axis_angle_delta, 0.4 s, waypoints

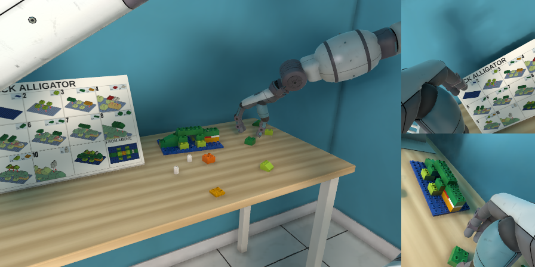R 647 -268 795, 4 2 -100, 91 42 5, 48, tips 21 24 153, 30 92 154, 5 92 154. L 637 451 1133, 0 0 -100, -100 0 0, 119, tips 21 14 152, 30 -130 154, 6 -130 154. Base. Camera -151 461 1199, 78 -50 -37, -53 -85 1

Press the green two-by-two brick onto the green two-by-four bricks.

right position: -0.1 0.0 -0.9; rotation: -0.18 -0.12 -0.98 0.5; gripper: 4.9; thumb: 0.0 0.0 0.0; index: 0.0 0.1 0.0; middle: 0.0 0.0 0.0
left position: 0.0 0.0 -0.1; rotation: -0.96 0.29 0.02 0.3
base: 0.0 0.0 0.0
